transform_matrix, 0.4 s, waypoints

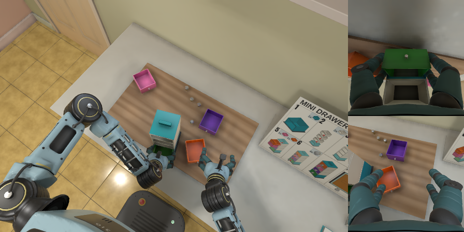R 470 -131 999, 68 18 -71, 26 -97 0, 92, tips 18 -54 131, 19 54 131, -19 54 131, -19 -55 131. L 390 76 886, 51 14 -85, -25 97 1, 81, tips 19 49 132, 19 -48 132, -19 -48 132, -19 49 131. Base. Camera 250 -73 1855, 31 19 -93, 51 -86 0
right matrix: 0.685 0.258 0.681 0.470 0.183 -0.966 0.182 -0.131 0.705 0.000 -0.709 0.999; gripper: 0.092; thumb: 0.018 -0.054 0.131; index: 0.019 0.054 0.131; middle: -0.019 0.054 0.131; ring: -0.019 -0.055 0.131
left matrix: -0.822 -0.252 0.511 0.390 -0.211 0.968 0.138 0.076 -0.530 0.006 -0.848 0.886; gripper: 0.081; thumb: 0.019 0.049 0.132; index: 0.019 -0.048 0.132; middle: -0.019 -0.048 0.132; ring: -0.019 0.049 0.131
base: 0.000 0.000 0.000

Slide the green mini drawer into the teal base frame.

right matrix: 0.685 0.258 0.681 0.470 0.183 -0.966 0.181 -0.132 0.705 0.000 -0.710 0.999; index: 0.019 0.055 0.131; ring: -0.019 -0.054 0.131
left matrix: -0.822 -0.252 0.511 0.356 -0.210 0.968 0.139 0.068 -0.530 0.006 -0.848 0.886; gripper: 0.105; thumb: 0.019 0.061 0.132; index: 0.019 -0.060 0.132; middle: -0.019 -0.060 0.132; ring: -0.019 0.060 0.132
